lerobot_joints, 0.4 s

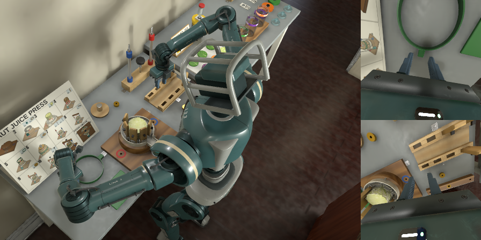R joints 113 43 -126 114 -81 66 74, 413 -192 188, 0 -1 -100, -18 -98 1, 34. L joints 82 66 -112 95 -97 60 -58, 427 384 49, 1 0 -100, -100 0 -1, 39. Torso joints 456. Base. Camera -175 659 1395, 26 -50 -82, -80 -59 11
{"right_j1.pos": 113.4, "right_j2.pos": 42.9, "right_j3.pos": -125.6, "right_j4.pos": 113.7, "right_j5.pos": -81.5, "right_j6.pos": 66.5, "right_j7.pos": 74.1, "right_grip.pos": 31, "left_j1.pos": 82.3, "left_j2.pos": 65.8, "left_j3.pos": -112.3, "left_j4.pos": 95.1, "left_j5.pos": -96.9, "left_j6.pos": 60.5, "left_j7.pos": -58.4, "left_grip.pos": 36, "t1.pos": 455.5, "forward.pos": 0.0, "left.pos": 0.0, "turn_left.pos": 0.0}

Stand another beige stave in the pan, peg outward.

{"right_j1.pos": 108.0, "right_j2.pos": 51.6, "right_j3.pos": -123.3, "right_j4.pos": 105.1, "right_j5.pos": -84.1, "right_j6.pos": 69.1, "right_j7.pos": 102.7, "right_grip.pos": 31, "left_j1.pos": 82.2, "left_j2.pos": 65.8, "left_j3.pos": -112.3, "left_j4.pos": 95.1, "left_j5.pos": -97.0, "left_j6.pos": 60.4, "left_j7.pos": -58.4, "left_grip.pos": 36, "t1.pos": 456.0, "forward.pos": -0.1, "left.pos": 0.0, "turn_left.pos": 0.0}
